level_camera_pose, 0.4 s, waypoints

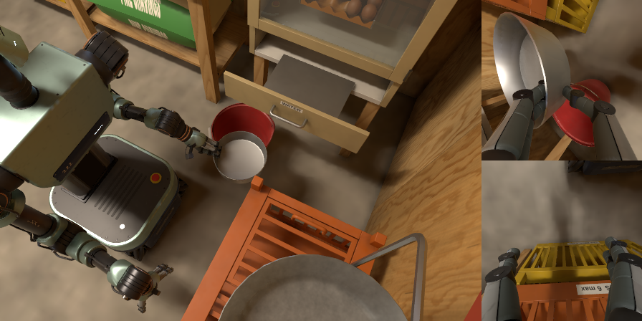R -305 1196 78, 0 100 0, 48 0 88, 126, tips 0 -75 146, 12 74 147, -12 74 147. L -116 1162 559, 63 77 -12, -76 64 14, 0, tips 0 9 144, 12 -7 147, -12 -8 146. Camera 1587, -2 91 41, 100 2 0
R424799269500600500548500588126t500500500i500500500m500500500 L471790390563577488424564514000t500500500i500500500m500500500

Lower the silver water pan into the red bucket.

R424809270500600500548500588126 L471801390563577488425564514000t500484493i500523487m500520488
